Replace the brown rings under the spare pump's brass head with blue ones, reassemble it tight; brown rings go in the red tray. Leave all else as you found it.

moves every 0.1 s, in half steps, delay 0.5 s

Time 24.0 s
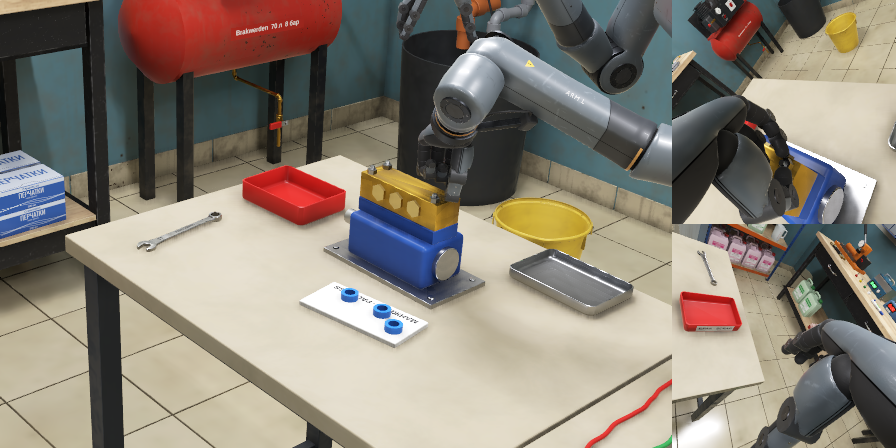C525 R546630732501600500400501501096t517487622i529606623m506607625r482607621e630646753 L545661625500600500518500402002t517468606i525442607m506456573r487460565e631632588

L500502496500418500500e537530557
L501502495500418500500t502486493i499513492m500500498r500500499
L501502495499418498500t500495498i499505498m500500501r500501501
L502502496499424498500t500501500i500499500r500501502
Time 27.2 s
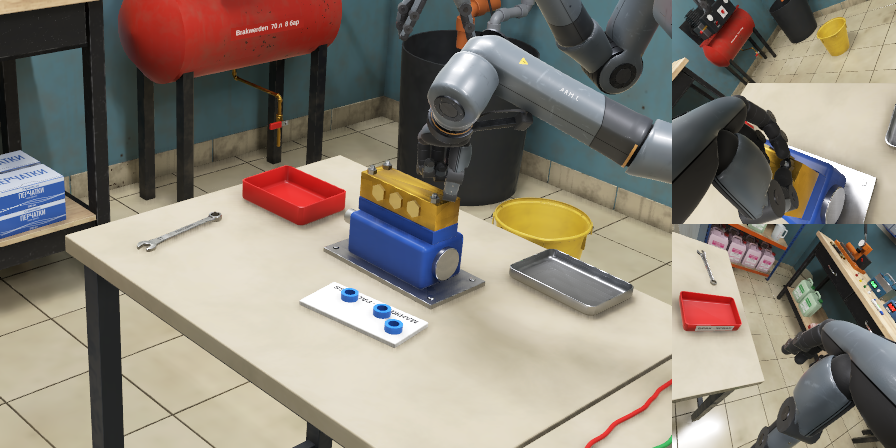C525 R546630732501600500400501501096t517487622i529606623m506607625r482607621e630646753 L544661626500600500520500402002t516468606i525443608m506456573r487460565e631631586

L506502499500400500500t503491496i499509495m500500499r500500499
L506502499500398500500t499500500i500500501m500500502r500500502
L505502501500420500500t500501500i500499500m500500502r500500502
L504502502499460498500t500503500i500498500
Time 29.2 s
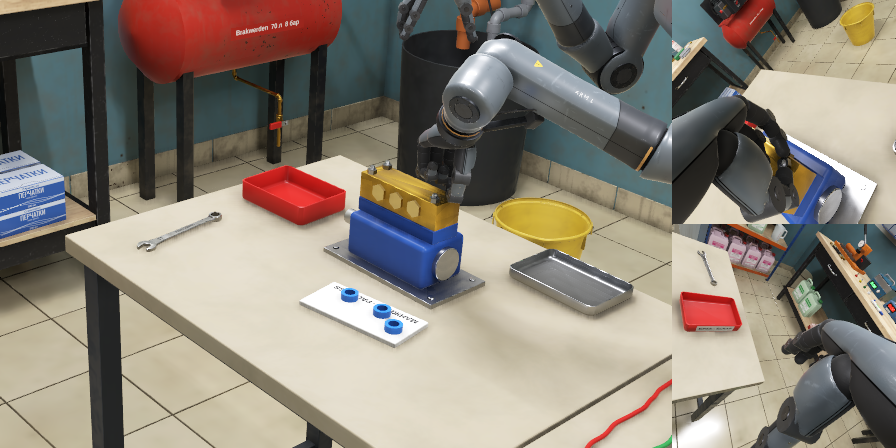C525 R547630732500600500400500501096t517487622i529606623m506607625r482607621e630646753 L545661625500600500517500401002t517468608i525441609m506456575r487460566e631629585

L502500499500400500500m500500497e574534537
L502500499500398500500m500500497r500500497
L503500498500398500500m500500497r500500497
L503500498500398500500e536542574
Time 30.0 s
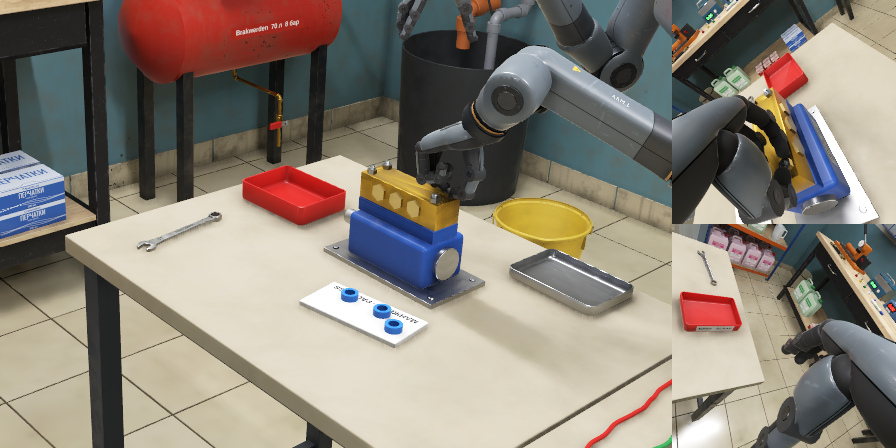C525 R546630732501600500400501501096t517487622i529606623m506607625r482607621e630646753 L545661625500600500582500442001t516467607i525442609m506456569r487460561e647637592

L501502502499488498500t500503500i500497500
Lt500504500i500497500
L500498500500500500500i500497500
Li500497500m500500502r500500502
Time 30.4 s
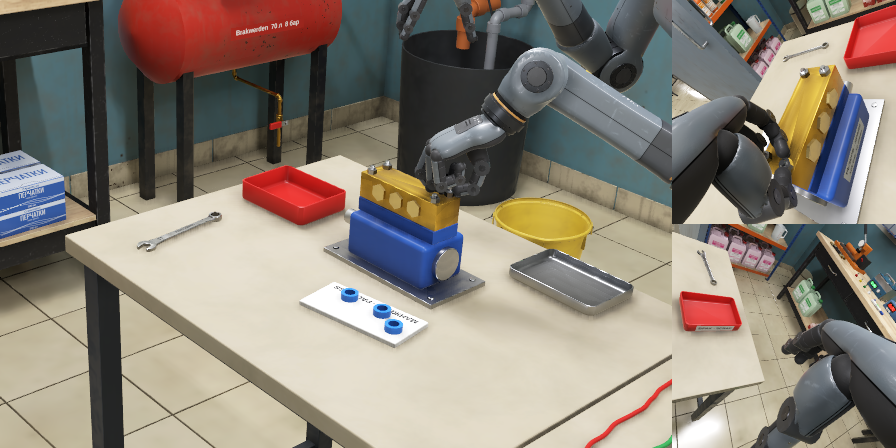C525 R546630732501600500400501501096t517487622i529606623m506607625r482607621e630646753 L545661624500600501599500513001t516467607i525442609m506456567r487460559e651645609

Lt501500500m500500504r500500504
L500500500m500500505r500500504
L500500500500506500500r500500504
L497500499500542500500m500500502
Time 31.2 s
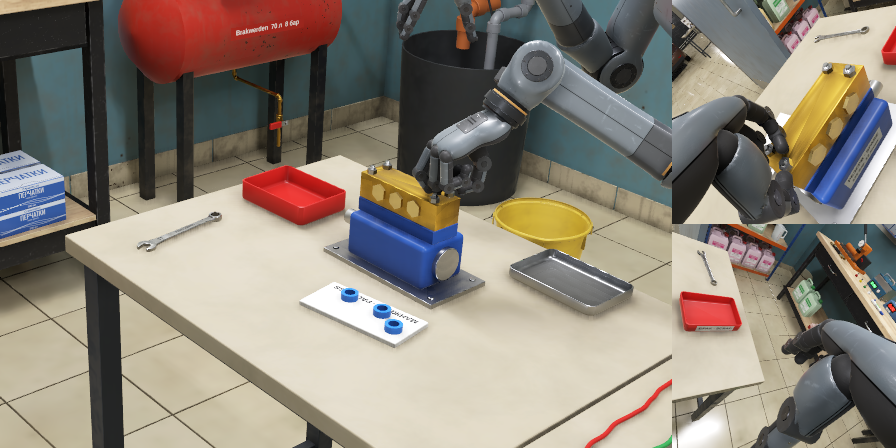C525 R546630732501600500400501501096t517487622i529606623m506607625r482607621e630646753 L546661625500600500595500531008t517471607i525436609m506456572r487460564e651647613

L498498504503602501500t501498500i500503500e454458435
L498498504503602501500t500496500i499505500
L499498503502602499500e426462463
L499498503502602499500t500501500i500505500
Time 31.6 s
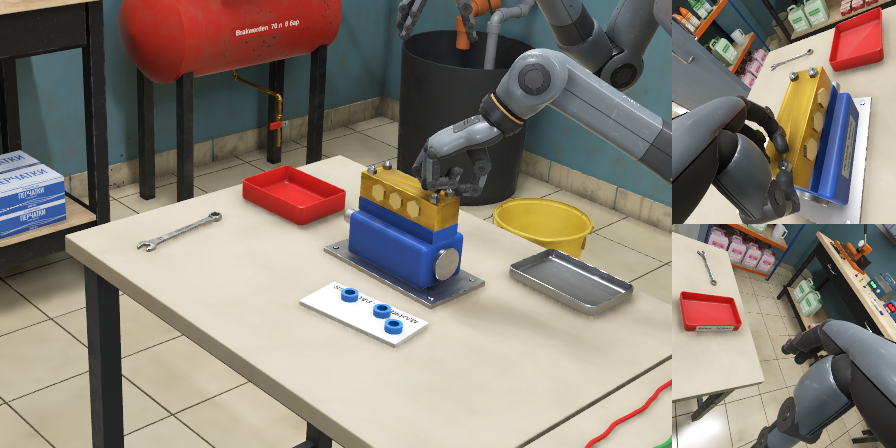C525 R546630732501600500400501501096t517487622i529606623m506607625r482607621e630646753 L545661625501600499599499483008t517471608i525436609m506456574r487460567e651642601

L499498503502596499500i499505500
L498498501502562499500i499505500
L500498500500518500500t501497498i500503498
L502500496500462500500t501489495i499509494m500500498r500500498
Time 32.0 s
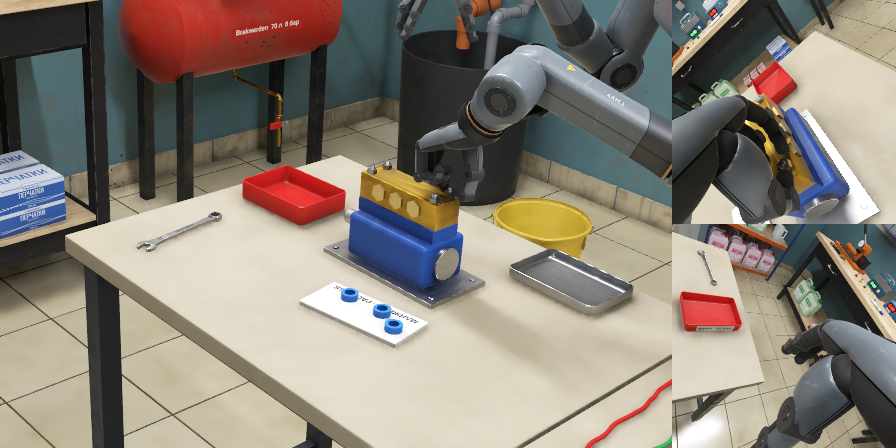C525 R546630732501600500400501501096t517487622i529606623m506607625r482607621e630646753 L545661625500600499567499426007t517470608i525438609m506456575r487460567e642633587

L501500495500420500500t502482492i499514490m500500497r500500497e571528509
L502500496500400500500
L502500496500398500500t504483492i499516489m500500497r500500497
L502502496500398500500t505483492i499518488m500500497r500500497e570538539
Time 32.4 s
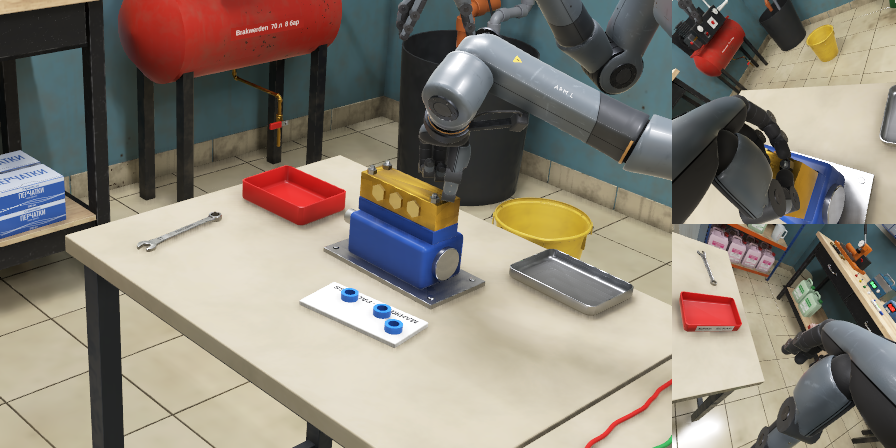C525 R546630732501600500400501501096t517487622i529606623m506607625r482607621e630646753 L544661626500600500501500400004t517470608i525443610m506456575r487460567e626627583

L503502498500398500500m500500497
L503502498500398500500m500500497r500500497e544544569
L503502498500398500500t504487494i499514491
L506502499500398500500t501495498i500505497m500500501r500500501
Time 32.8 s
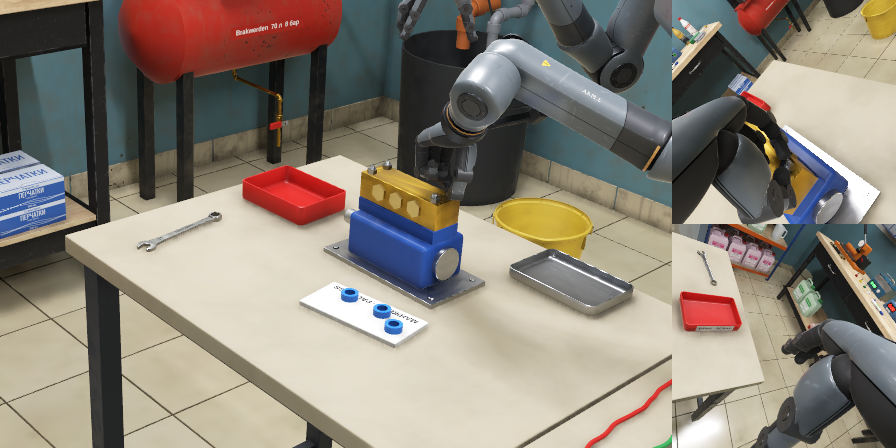C525 R546630732501600500400501501096t517487622i529606623m506607625r482607621e630646753 L544661625500600500537500407000t516467607i525444609m506456572r487460564e638631585

L504502500500404500500t500501500i500499500
L505502501500438500500t500502500i500499500
L503502501500484500500t500503500i500498500
L500502500500538500500t500504500i500497500
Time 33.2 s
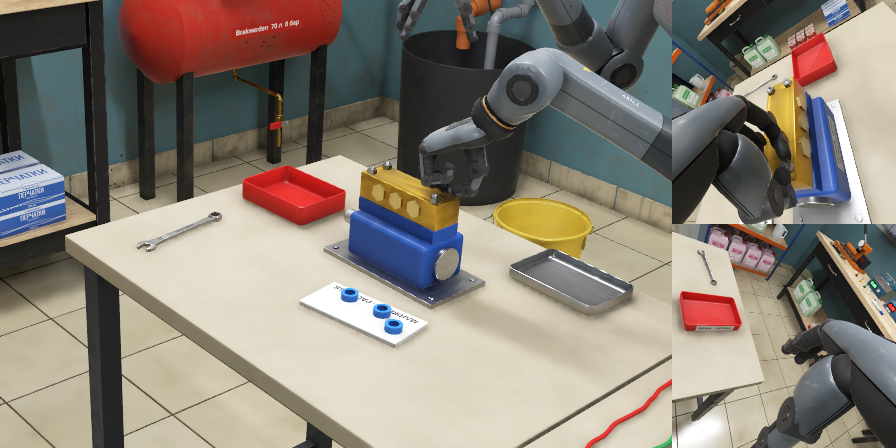C525 R546630732501600500400501501096t517487622i529606623m506607625r482607621e630646753 L545661625500600500594500467000t516467607i525444610m506456568r487460561e650639596

L497502499500580500500t500505500i501493500m500500501r500500501
L497500499500598500500t501503500i501493499m500500503r500500503
L498498501500602500500t501501500i500496499m500500504r500500504
L498498504501602502500m500500504e469456425
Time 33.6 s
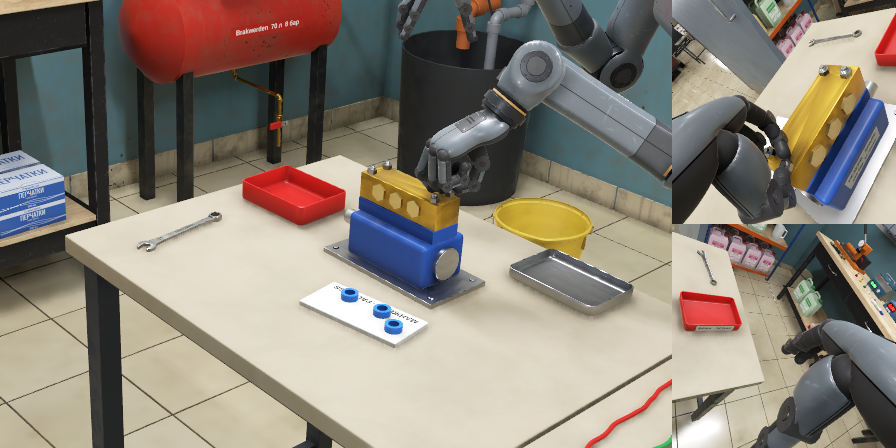C525 R546630732501600500400501501096t517487622i529606623m506607625r482607621e630646753 L545661625500600500596500527000t516467607i525443610m506456569r487460561e650646611

L496498505503602501500t501498500i500503500m500500503r500500502
L498498504502602499500t501496500i500505500e438460451
L499498503502602499500r500500501
L499498503503602501500i499505500
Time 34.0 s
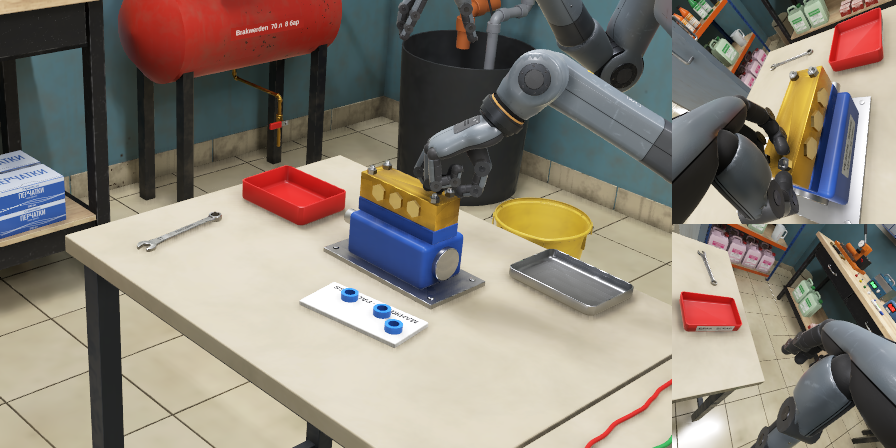C525 R547630732500600500400500501096t517487622i529606623m506607625r482607621e630646753 L545661624501600500599499483009t516472607i525436609m506456570r487460563e651641599

L499496503503596501500t500501500i500505500
L499496503502562499500t500503500i500505500
L499498503502518499500t500499499i500502498
L502500499500462500500t501491496i499508494m500500497r500500498e531516505
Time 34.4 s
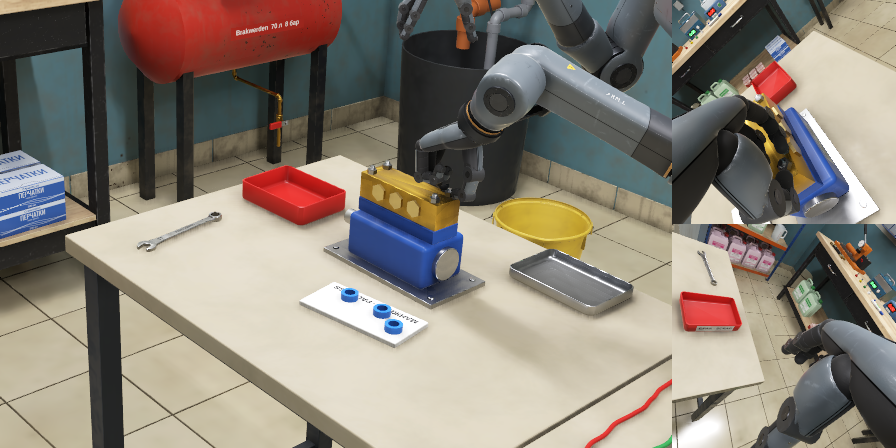C525 R547630732500600500400500501096t517487622i529606623m506607625r482607621e630646753 L545661625500600499560499420007t517470607i525438609m506456575r487460566e641632585

L502500496500420500500t502484493i499513491r500500497
L502500496500400500500m500500497
L502500496500398500500t504483492i499515490m500500497r500500497e578532525
L502500496500400500500m500500497r500500497
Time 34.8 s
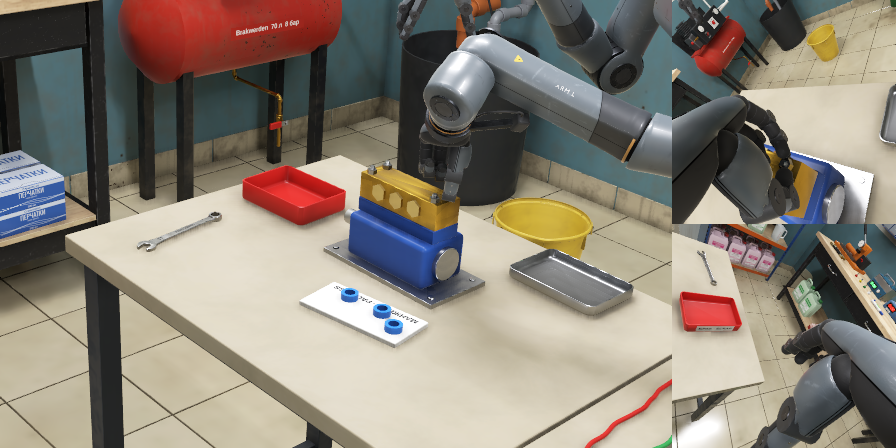C525 R546630732500600500400500501096t517487622i529606623m506607625r482607621e630646753 L545661625500600500504500400003t517469607i525442609m506456575r487460567e627625582

L503500498500400500500t505482491i498518489m500500497e557542552
L503500498500398500500m500500497r500500497
L503500498500398500500t504486494i499514492
L506502499500400500500t502495498i500505497m500500501r500500501
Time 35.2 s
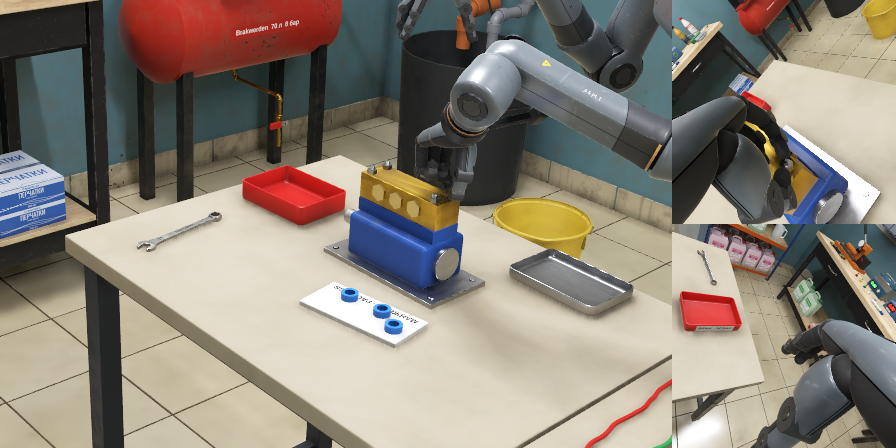C525 R546630732501600500400501501096t517487622i529606623m506607625r482607621e630646753 L544661625500600500547500412002t515468607i525443608m506456572r487460564e638630583

L506502499500406500500t500501499i500499499
L504502500500438500500t500502499i500498499
L503500501499476498500t500503500i500498500
Lt500504500i500497500
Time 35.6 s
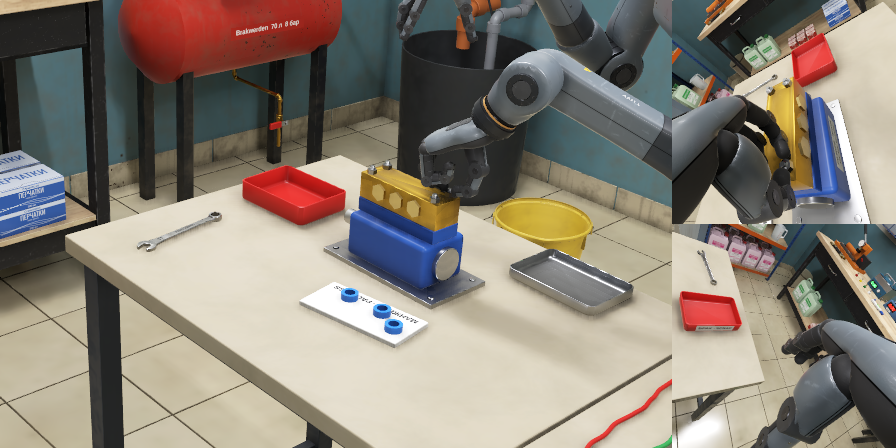C525 R546630732501600500400501501096t517487622i529606623m506607625r482607621e630646753 L545661625500600500594500467001t515467607i525443609m506456568r487460561e650638594

L500500500500500500500t500504500i500496500
Lt501502500i500496500m500500502r500500502
Lm500500504r500500503
Lt502500501m500500504r500500504
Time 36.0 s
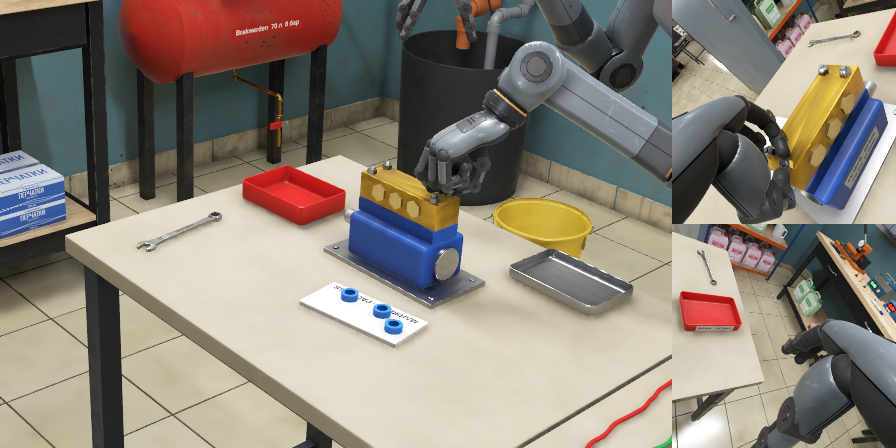C525 R546630732501600500400501501096t517487622i529606623m506607625r482607621e630646753 L545661625500600501596500529002t515468607i525442609m506456569r487460562e650645608

Lm500500503
L500500500500522500500m500500502
L497502499500562500500r500500501
L497500499500592500500
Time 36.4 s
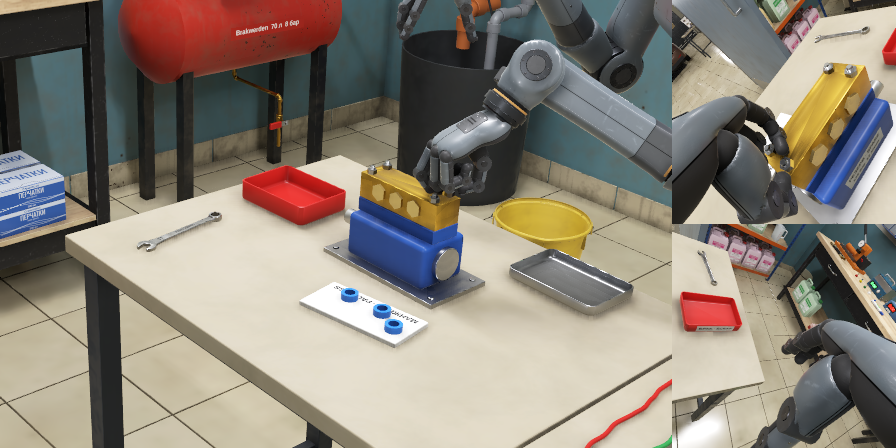C525 R546630732501600500400501501096t517487622i529606623m506607625r482607621e630646753 L546661624500600500595500531008t515472607i525438609m506456570r487460562e650645609

L497498499500602500500
L498500501501602502500
L497500502503602501500e462454434
L498498504503600501500t500495500i499505500
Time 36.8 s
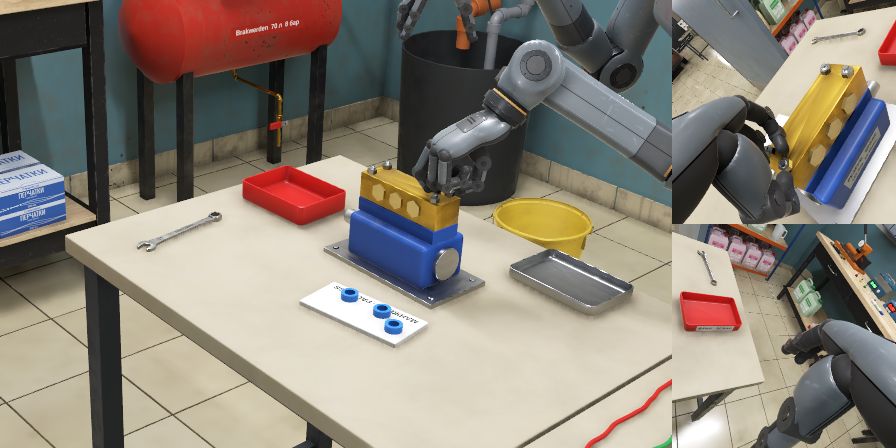C525 R546630732501600500400501501096t517487622i529606623m506607625r482607621e630646753 L546661625500600500597500525009t517472608i525436609m506456574r487460566e650645607

L498496504502600499500e432460461
L499498503502602499500
L499498503503602501500t500502500i499505500
L499498503503580501500i499505500
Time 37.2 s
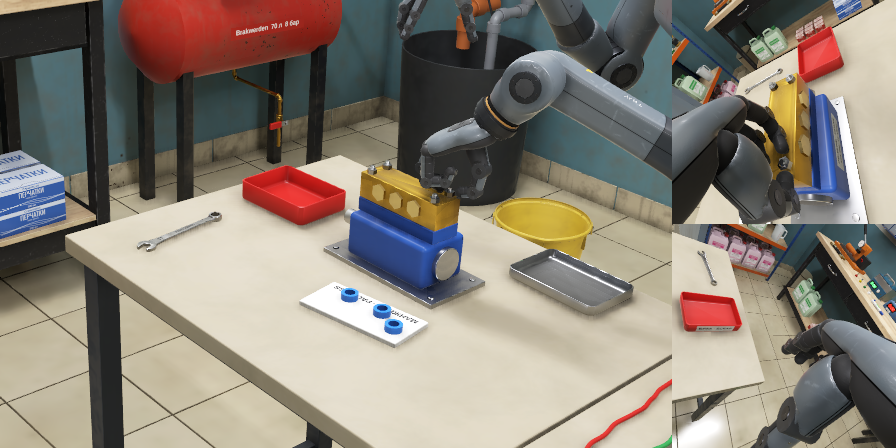C525 R547630732500600500400500501096t517487622i529606623m506607625r482607621e630646753 L545661624501600499593499464009t517472608i525436609m506456574r487460567e649636590

L498498501500540500500i500503500
L500498500499490498500t501494497i500505496m500500499r500500499
L502500496499438498500t502486494i499511492m500500497r500500497e553522503
L501500495500408500500t502484493i499513491
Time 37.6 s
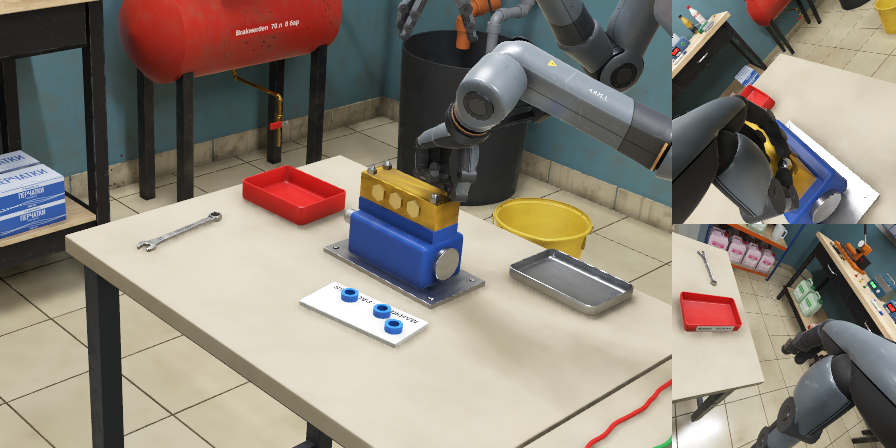C525 R546630732500600500400500501096t517487622i529606623m506607625r482607621e630646753 L545661625500600499535499406003t517468608i525441609m506456574r487460567e635627582

L501500495500400500500m500500497r500500497
L502500496500398500500t503484493i499516490m500500497r500500497e576536529
L503502498500398500500t504483492m500500497r500500497
L503502498500398500500i499517489m500500497r500500497
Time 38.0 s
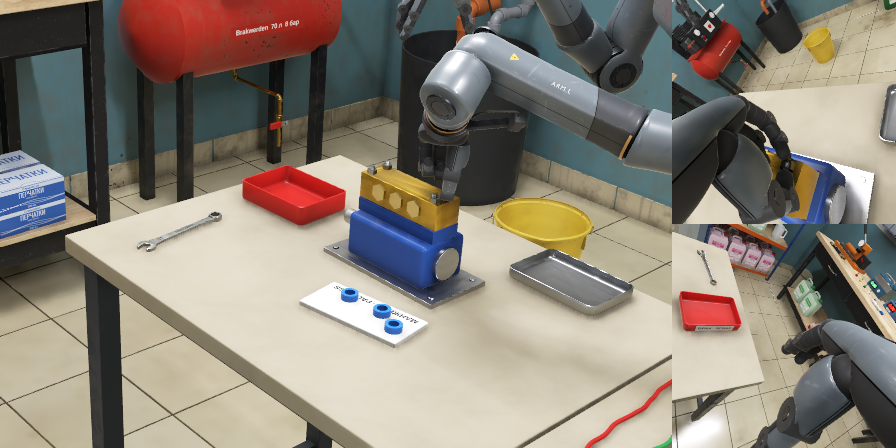C525 R546630732501600500400501501096t517487622i529606623m506607625r482607621e630646753 L544661626500600500505500400003t517469607i525444609m506456574r487460566e627624581

L505502497500398500500t504482491i499518488m500500497r500500497e536548572
L506502499500398500500t502491496i499510494m500500499r500500499
L504502500500398500500t500501500i500501500m500500502r500500502
L505502501498422501500i500499500
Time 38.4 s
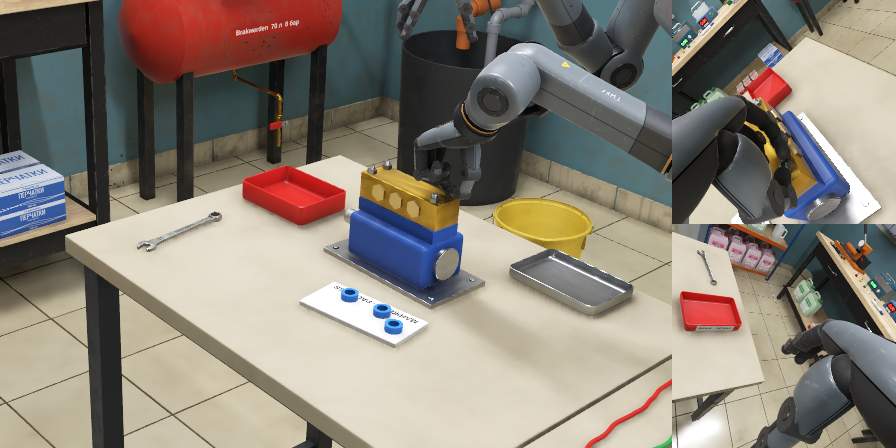C525 R546630732501600500400501501096t517487622i529606623m506607625r482607621e630646753 L544661625501600500569499428001t516467607i525444609m506456571r487460563e643631584

L504502502498460501500t500502500i500498500
L501502502499510498500t500503500i500498499
L497502499499562498500t500504500i500497500
L497500499500592500500t500504500i500494500m500500502r500500502
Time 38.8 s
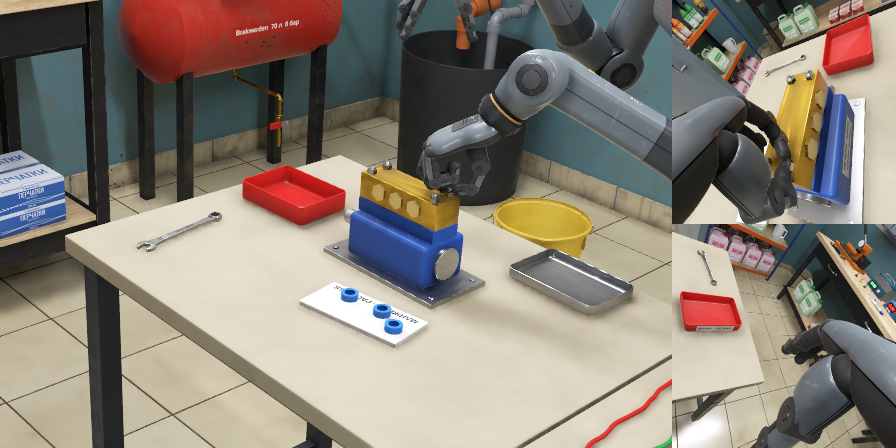C525 R546630732501600500400501501096t517487622i529606623m506607625r482607621e630646753 L545661624500600501600500495000t517466607i525443610m506456567r487460559e651641598

L497498499503600501500t500502500m500500503r500500503
L498500501503602501500m500500504r500500504
L498500504501602502500t501500500m500500503
L498498504501602502500t501495500i500506499m500500503r500500502e445454447
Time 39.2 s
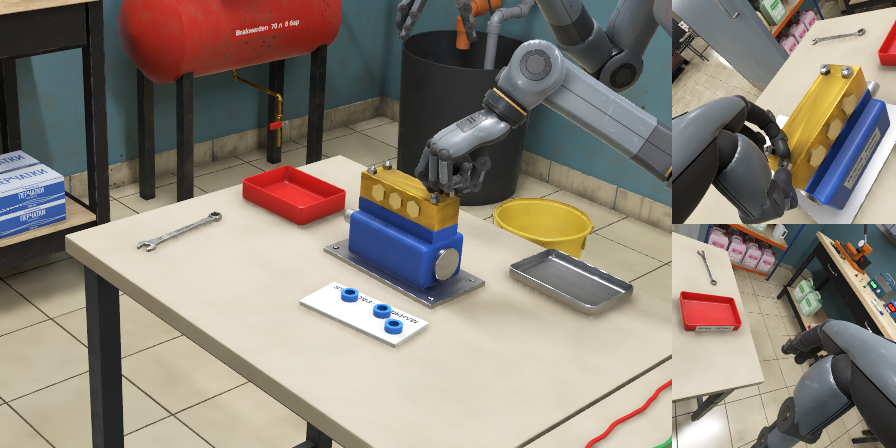C525 R546630732501600500400501501096t517487622i529606623m506607625r482607621e630646753 L545661625500600500597500525003t516468607i525442609m506456570r487460562e650644606

L498498504502602499500
L498496504502604499500m500500501
L499496503502604499500t500503500i500505500e413470492
L499496503503580501500t500502500i500501500
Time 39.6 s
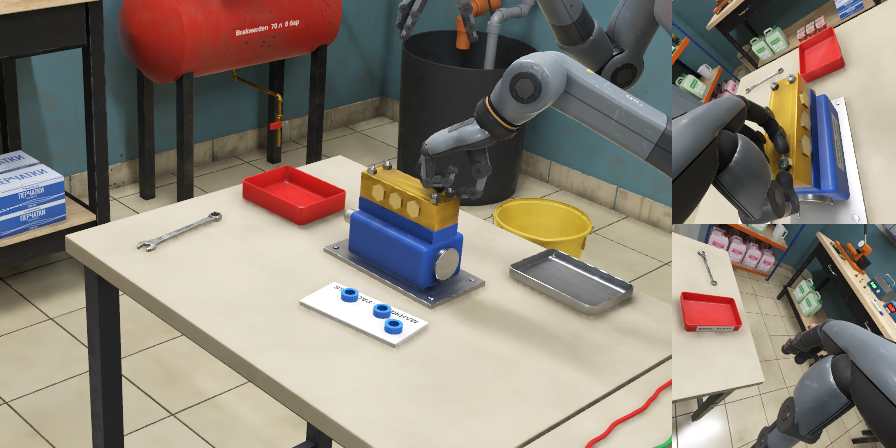C525 R547630732500600500400500501096t517487622i529606623m506607625r482607621e630646753 L545661624501600500590499456009t516471607i525436609m506456572r487460565e649635589

L499498503502540499500t501495497i500506496m500500498r500500499
L502500499499490498500t502487494i499511492m500500497r500500497
L501500497500438500500t503482492i499515490
L502500496500408500500t502487494i499512493m500500497r500500497
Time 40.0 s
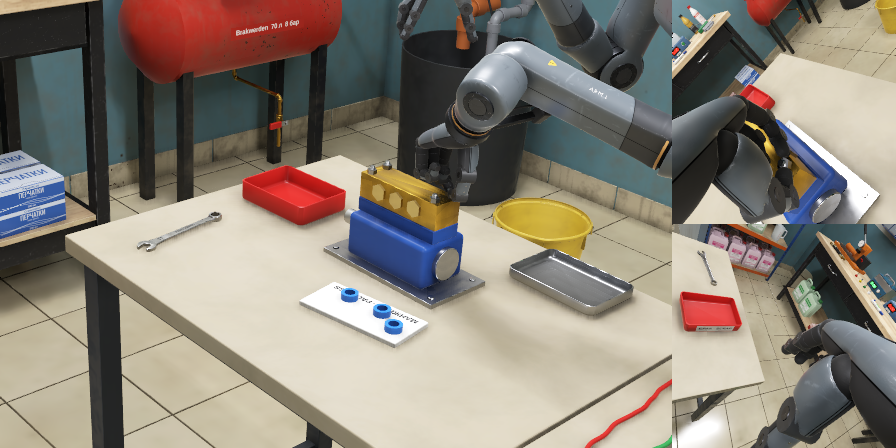C525 R547630732500600500400500501096t517487622i529606623m506607625r482607621e630646753 L545661625500600499535499406003t517468608i525441609m506456575r487460566e635626580

L502500496500398500500t503485494i499514492m500500497r500500497e583530513
L502500496500398500500t504484492i499516490m500500497
L502500496500398500500t505482491i499517489m500500497r500500497e564542541
L503502498500398500500m500500497r500500497
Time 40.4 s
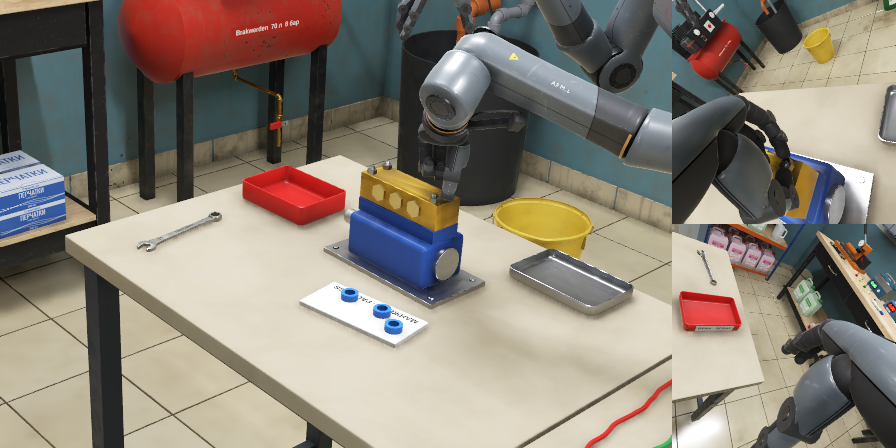C525 R546630732501600500400501501096t517487622i529606623m506607625r482607621e630646753 L544661626500600500505500400002t517468607i525443608m506456574r487460565e627624580

L503502498500398500500m500500497
L503502498500398500500t502491496i499509495m500500499r500500499
L504502500500398500500t500501500i500501500m500500502r500500502
L504500500500420500500i500499500
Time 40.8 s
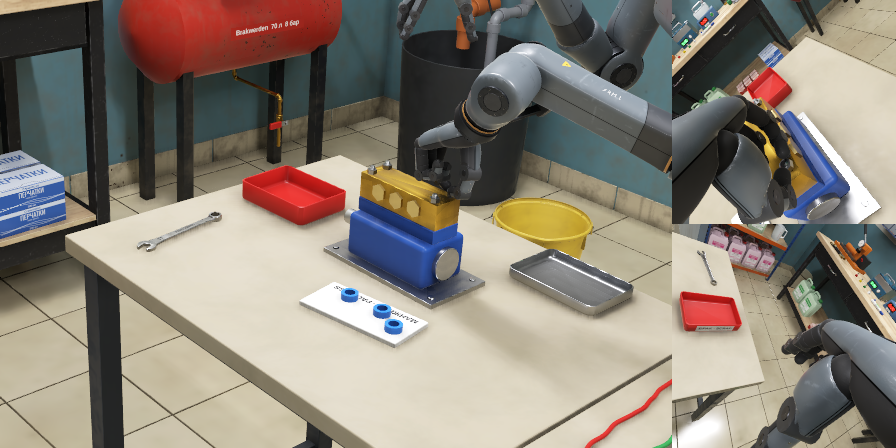C525 R546630732501600500400501501096t517487622i529606623m506607625r482607621e630646753 L544661625501600500562499422001t516467607i525443609m506456570r487460562e643629582

L503500501500460500500t500502500i500498500
Lt500503500i500497500
L502502499498498501500t500504500i500497500
Lt501503500i501495500m500500502r500500502
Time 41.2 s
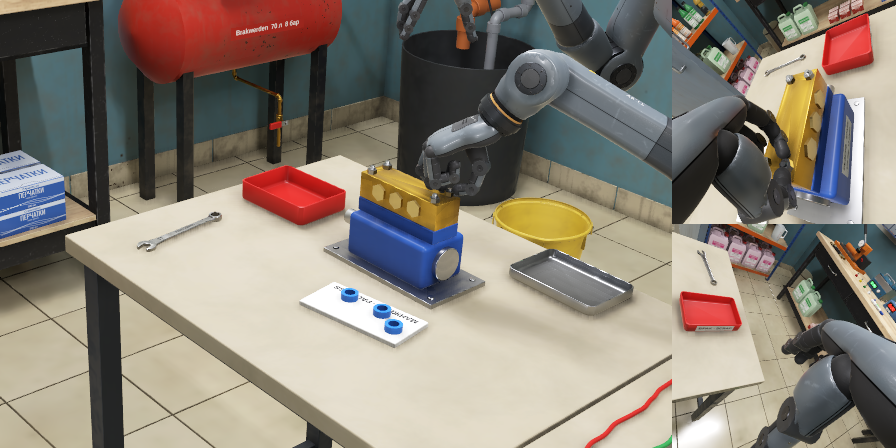C525 R546630732501600500400501501096t517487622i529606623m506607625r482607621e630646753 L545661624501600500599499485001t516467607i525443609m506456567r487460559e650639595

Lm500500503r500500503
Lm500500504r500500504
Lt501500500m500500504r500500504
L500498500500508500500
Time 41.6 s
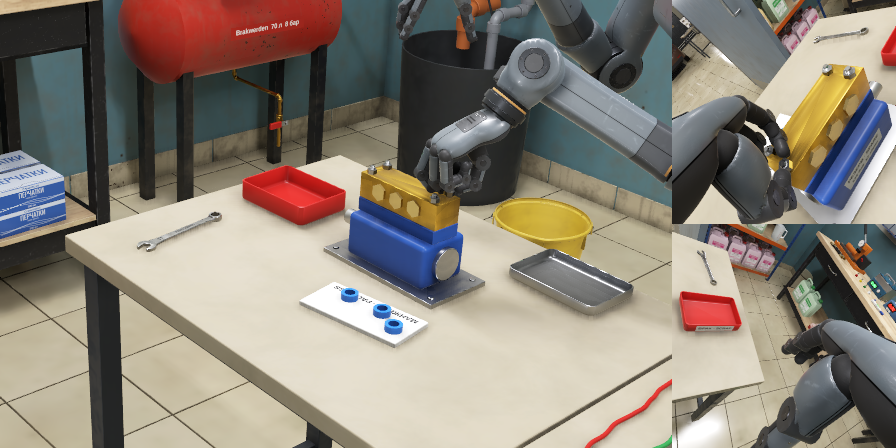C525 R546630732501600500400501501096t517487622i529606623m506607625r482607621e629646753 L545661625500600501595500531004t515469607i525441609m506456569r487460561e649644604

L497498499500542500500
L497500499502580499500
L497500499502598499500
L498500501501602502500
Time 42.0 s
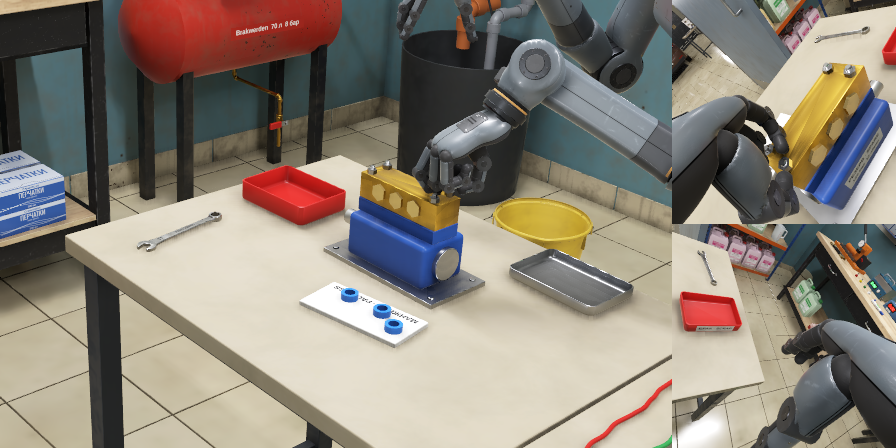C525 R546630732501600500400501501096t517487622i529606623m506607625r482607621e630646753 L546661625500600500595500531009t516471607i526436609m506456572r487460564e650644604

L497498502501602502500e471450433
L498498504502600499500t500498500i500503500
L498498504502602499500t500495500i499505500
L499498503503602501500e428464473
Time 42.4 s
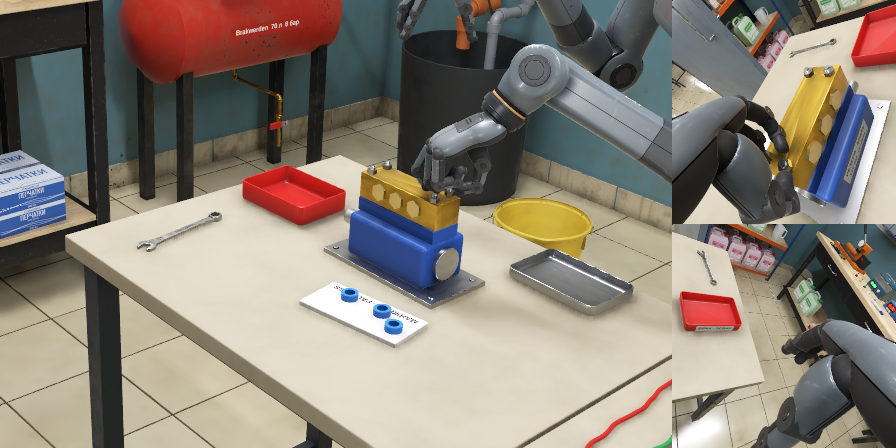C525 R546630732501600500400501501096t517487622i529606623m506607625r482607621e630646753 L545661625501600500600499501009t517471607i526436609m506456575r487460566e651640597

L499496503503602501500i499505500
L499498503502594499500t500503500i499505500
L499498503502560499500i499505500
L500498500502518499500t501499499i500503498
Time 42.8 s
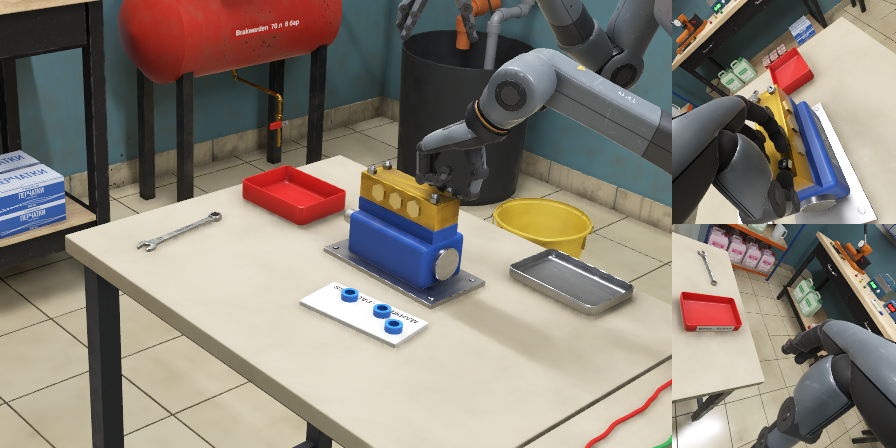C525 R547630732500600500400500501096t517487622i529606623m506607625r482607621e630646753 L545661625501600499574499432008t517471607i525436609m506456575r487460566e645629582

L501500497500462500500t501490496i499509494m500500498r500500498
L501500495500420500500t503483492i499514489m500500497r500500497
L502500496500402500500t503483492i499515490e583528506
L502500496500398500500t504482492i499517489m500500497r500500497
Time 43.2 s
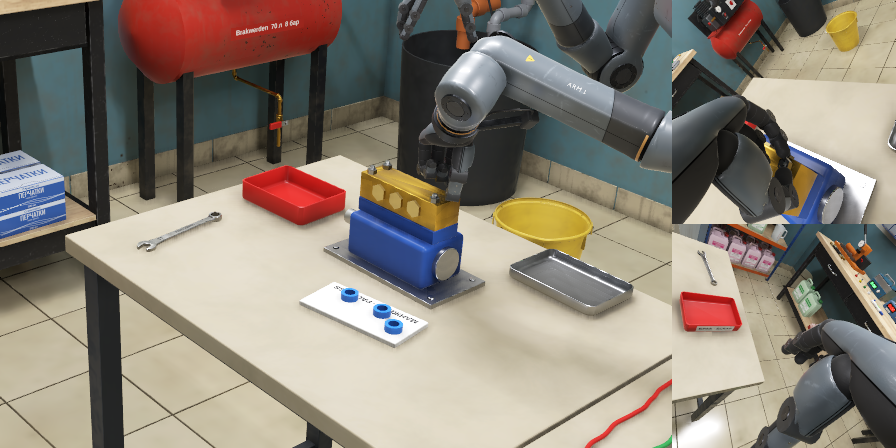C525 R546630732500600500400500501096t517487622i529606623m506607625r482607621e630646753 L545661625500600500509500400002t517468607i525442610m506456575r487460566e628622579

L503500498500398500500i499518488m500500497r500500497e571538532
L503500498500398500500m500500497
L503502498500398500500m500500497r500500497
L504502500500398500500t503487494i499514491e526556573
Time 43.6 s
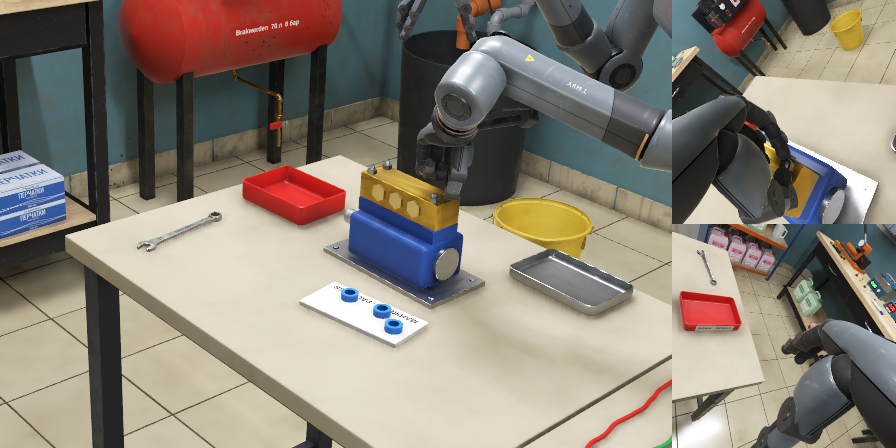C525 R546630732501600500400501501096t517487622i529606623m506607625r482607621e630646753 L544661625500600500528500404001t516467607i525444609m506456573r487460565e633623578

L504502500500398500500t501495498i500505497m500500501r500500501
L504502500500404500500t500501500i500499500
L504500502500438500500t500502500
L503500501500482500500t500503500i500498500
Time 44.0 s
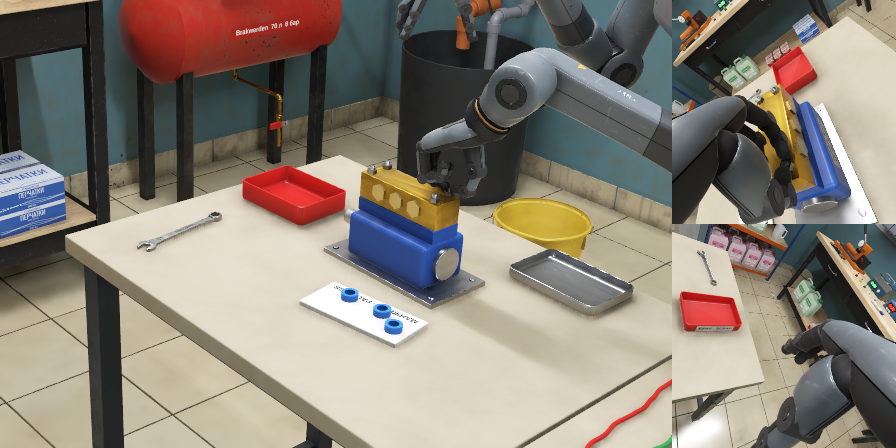C525 R546630732501600500400501501096t517487622i529606623m506607625r482607621e630646753 L545661625500600500586500450000t516466607i525443609m506456569r487460561e647631584

L500502500500536500500t500503500i500497500
L497502499500580500500t500505500i501493500m500500501r500500501
L497500499500598500500t501503500m500500503r500500503
L498498501500602500500m500500504r500500504
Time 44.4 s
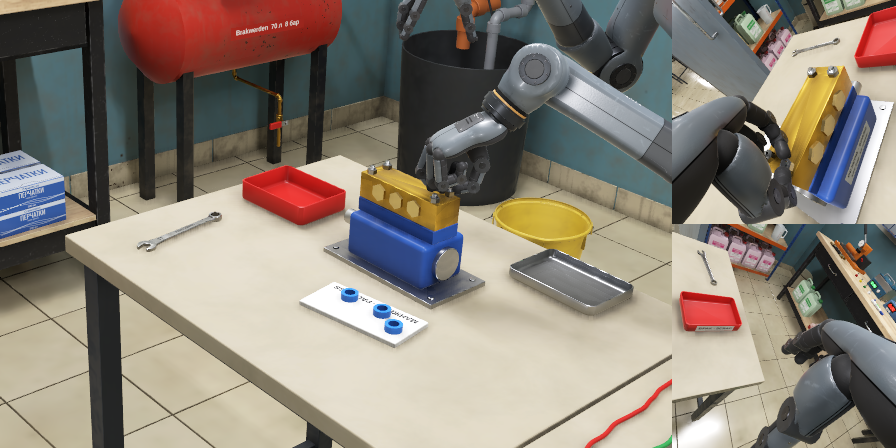C525 R546630732501600500400501501096t517487622i529606623m506607625r482607621e629646753 L545661624500600500598500520000t516466607i525443609m506456569r487460561e650642600

L498498504501602502500i500499499m500500504
L496498505503602501500t500498500i499504499m500500503r500500503e453446442
L498498504503604501500t500496501i499505500
L498496501503602501500i500505500r500500501e426462474
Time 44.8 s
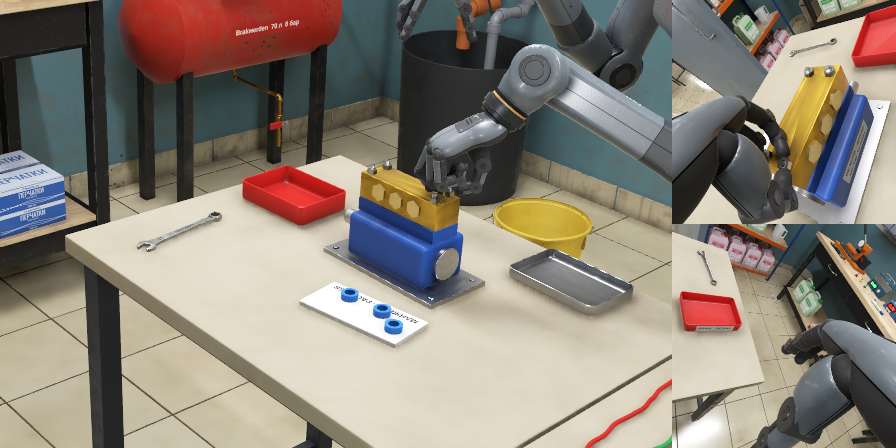C525 R546630732501600500400501501096t517487622i529606623m506607625r482607621e629646753 L545661625500600500599500511005t516469607i525440610m506456569r487460562e651640596

L499498503502602499500t500497500i499505500
L500498504502596499500i499505500
L499496503503562501500t500502499i500501499
L498498501502518499500t501495497i500506496m500500498r500500498
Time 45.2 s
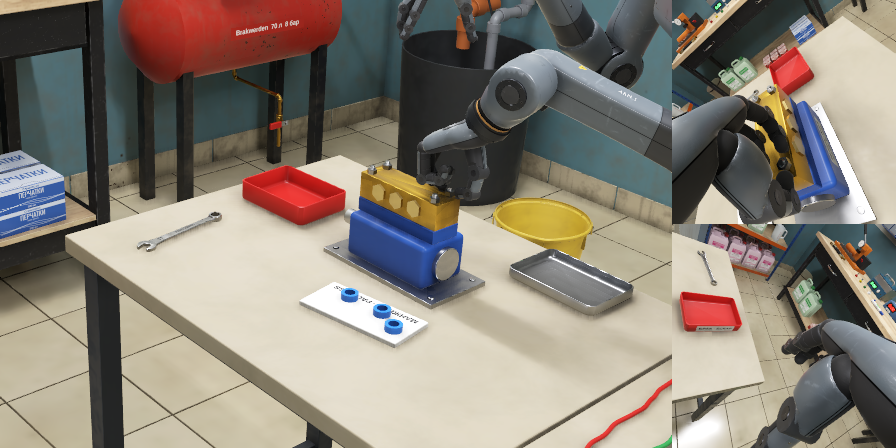C525 R546630732500600500400500501096t517487622i529606623m506607625r482607621e630646753 L545661625501600499574499433009t517471607i526436609m506456574r487460566e645628580

L500500500499462498500t502487494i499511492m500500497r500500497
L501498497498420501500t503483492i499515490e569520498
L502498496500402500500m500500497r500500497
L502500496500398500500t504482491i499518489m500500497r500500497
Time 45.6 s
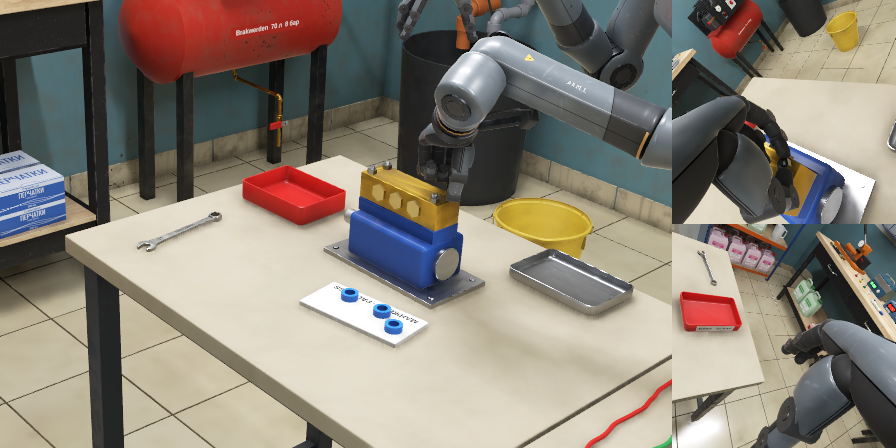C525 R546630732500600500400500501096t517487622i529606623m506607625r482607621e630646753 L545661625500600500509500400003t517468608i525442609m506456575r487460567e628621577

L501500497500398500500t504482491m500500497e569536526
L502500499500398500500m500500497r500500497
L503500498500398500500m500500497e542556561
L503500498498398501500t504486493i499514491m500500498
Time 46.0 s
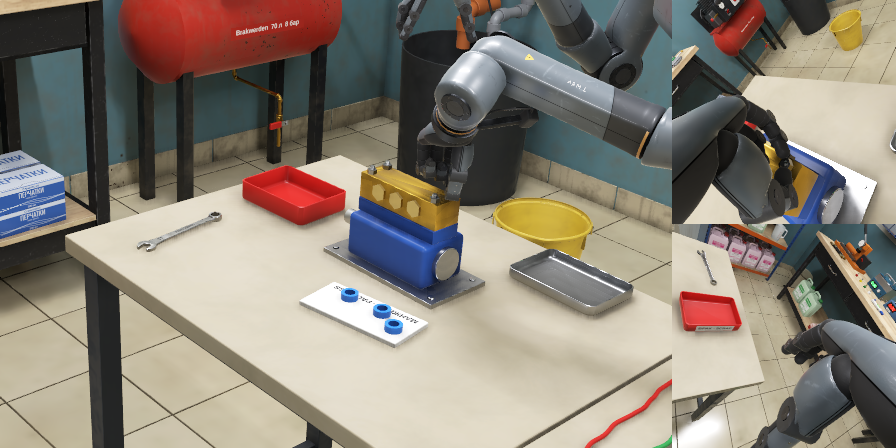C525 R546630732501600500400501501096t517487622i529606623m506607625r482607621e630646753 L544661625500600499529499404002t517468607i525442609m506456572r487460564e633622577

L503500498498400501500t502495498i500505497m500500501r500500501
L503500498500404500500t500501500i500499500m500500502
L504500500500440500500t500502500
L503500501500476500500t500503500i500498500r500500501
